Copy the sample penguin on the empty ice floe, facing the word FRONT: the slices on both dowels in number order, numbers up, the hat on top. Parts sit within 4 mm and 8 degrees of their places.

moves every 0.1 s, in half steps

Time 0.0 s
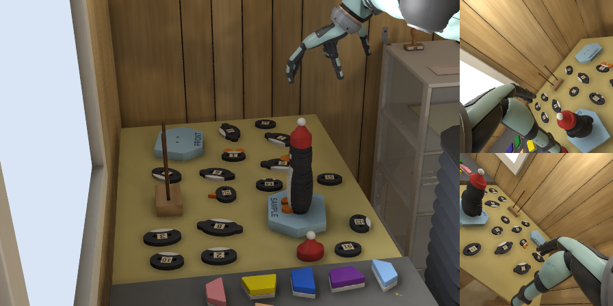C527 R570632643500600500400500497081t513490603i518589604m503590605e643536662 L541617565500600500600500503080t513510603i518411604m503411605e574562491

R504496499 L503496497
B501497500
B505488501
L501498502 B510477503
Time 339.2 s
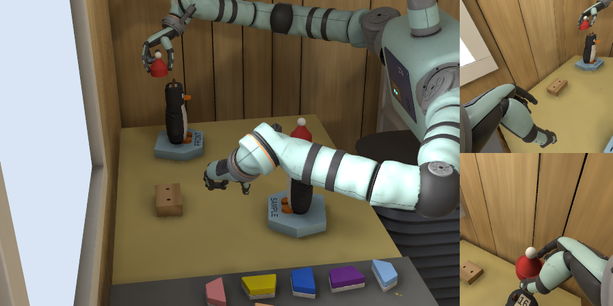C527 R450643654512578438402500481026t512512604i513565605m506537553e535627711 L495664533513586549597500475040t513497605i513425605m505463562e581636481

R504498498t502512498
hold
hold
hold
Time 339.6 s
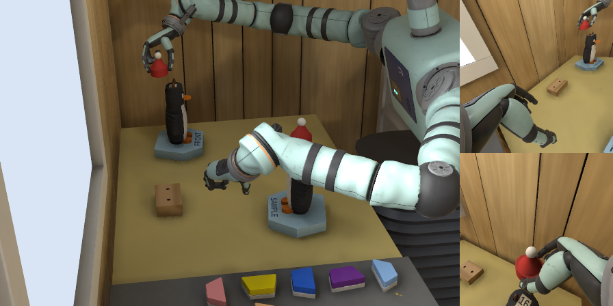C527 R450643654512578438402500481026t514513604i513566605m506537553e535627711 L495664533513586549597500475040t513497605i513425605m505463562e581636481

hold
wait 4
R516502506
R528506511500502500500
R536508515500504500500
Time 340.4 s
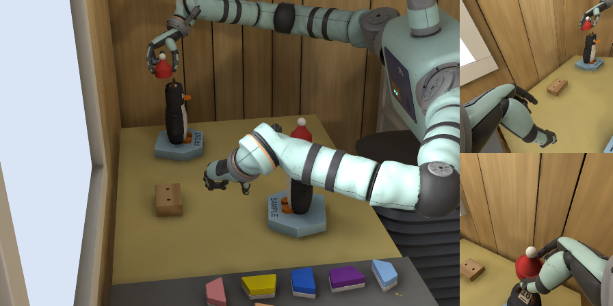C527 R454644655511578438402500482026t514513604i513566605m506537553e538628714 L495664533513586549597500475040t513497605i513425605m505463562e581636481

R540512517500506500500
R532514513
R518512506
R506512502
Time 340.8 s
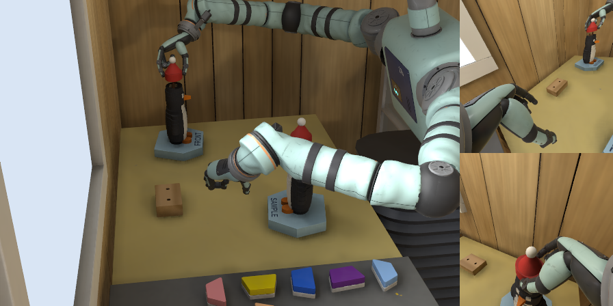C527 R459648657510578438401500485026t514513604i513566605m506537553e543629720 L495664533513587549597500475040t513497605i513425605m505463562e581636481

R502512502
R502512500t500511499
R504512500
R504512500
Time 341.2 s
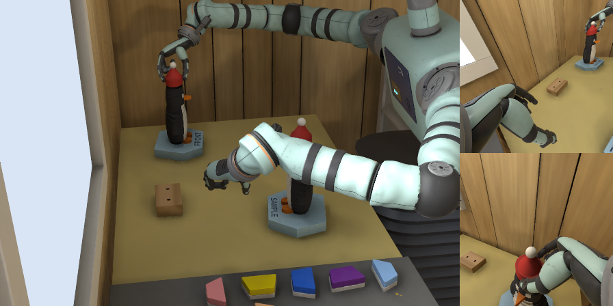C527 R459651657510578438401500485026t513512605i513565605m506537553e544630721 L495664533513586549597500475040t513497605i513425605m505463562e581636481

R504510502500502500500e498500498
hold
R502498500
hold
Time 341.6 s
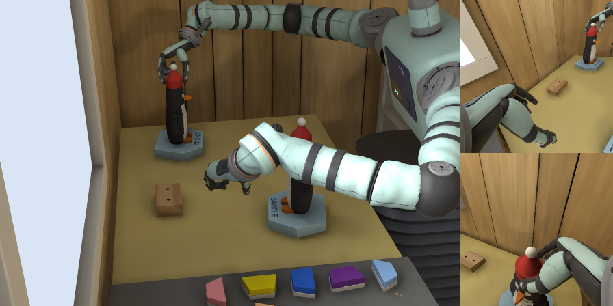C527 R459652657509578438401500485026t513512605i513565605m506537553e544630721 L495664533513587549597500475040t513497605i513425605m505463562e581636481

hold
hold
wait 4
R502498500500496500500
R500498500500492500500
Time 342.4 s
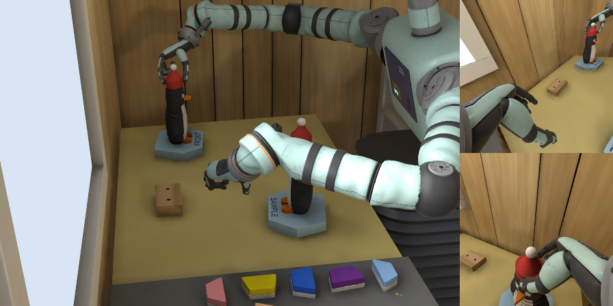C527 R459652657511578438401501483026t513512605i513565605m506537553e544630721 L495664533513587549597500475040t513497605i513425605m505463562e581636481

R500498500500492500500
R500498500500494500500
hold
R502498500500498500500
